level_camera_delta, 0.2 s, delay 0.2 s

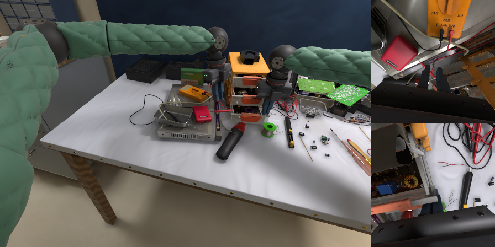R 314 434 597, 0 100 0, 99 0 -10, 2. L 129 395 644, 14 98 -12, 73 -2 68, 17. Camera 1232, 0 64 77, 100 0 0

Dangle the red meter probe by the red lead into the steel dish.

R501502500500500500498 L501520501497500500500
